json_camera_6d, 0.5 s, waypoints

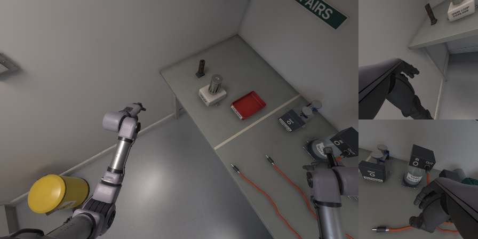R 514 184 644, -21 24 95, 97 -8 24, 26, tips 15 26 125, 22 67 125, 5 67 125, -11 40 66, -27 37 60. L -208 -4 853, 0 39 92, -24 89 -38, 96, tips 15 12 123, 26 -105 124, 5 -106 125, -16 -106 122, -40 -102 103. Base. Camera 827, 0 -39 -92
{"right": {"position": [0.514, 0.184, 0.644], "rotation": [-0.136, -0.968, 0.211, 0.968, -0.084, 0.235], "gripper": 0.026, "thumb": [0.015, 0.026, 0.125], "index": [0.022, 0.067, 0.125], "middle": [0.005, 0.067, 0.125], "ring": [-0.011, 0.040, 0.066], "little": [-0.027, 0.037, 0.060]}, "left": {"position": [-0.208, -0.004, 0.853], "rotation": [0.971, 0.221, -0.094, -0.240, 0.893, -0.381], "gripper": 0.096, "thumb": [0.015, 0.012, 0.123], "index": [0.026, -0.105, 0.124], "middle": [0.005, -0.106, 0.125], "ring": [-0.016, -0.106, 0.122], "little": [-0.040, -0.102, 0.103]}, "base": [0.000, 0.000, 0.000]}

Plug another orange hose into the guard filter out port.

{"right": {"position": [0.479, 0.221, 0.731], "rotation": [-0.541, -0.799, 0.263, 0.841, -0.500, 0.208], "gripper": 0.027, "thumb": [0.015, 0.026, 0.125], "index": [0.022, 0.067, 0.125], "middle": [0.005, 0.067, 0.125], "ring": [-0.011, 0.041, 0.066], "little": [-0.028, 0.037, 0.060]}, "left": {"position": [-0.208, -0.004, 0.853], "rotation": [0.971, 0.221, -0.095, -0.240, 0.893, -0.381], "gripper": 0.096, "thumb": [0.015, 0.012, 0.123], "index": [0.026, -0.105, 0.124], "middle": [0.005, -0.106, 0.125], "ring": [-0.016, -0.106, 0.122], "little": [-0.040, -0.102, 0.103]}, "base": [0.000, 0.000, 0.000]}
